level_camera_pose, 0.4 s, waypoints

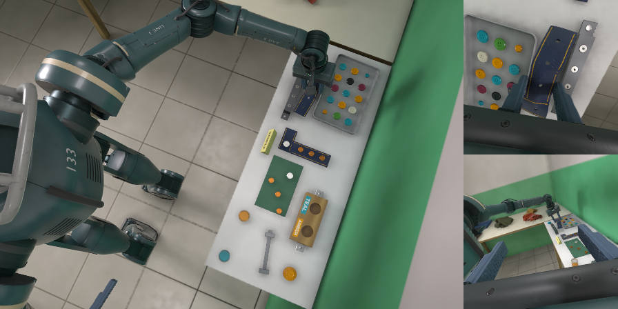R -172 675 -126, 50 8 87, 87 3 -50, 110. L 254 968 440, 20 98 -9, -90 22 38, 40. Base. Camera 1847, 0 97 23, 100 0 0
R457669218550508587587503450110 L563742360520598491410522538040 B500500500

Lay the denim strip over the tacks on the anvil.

R457669219 L561742361524597491411526537040
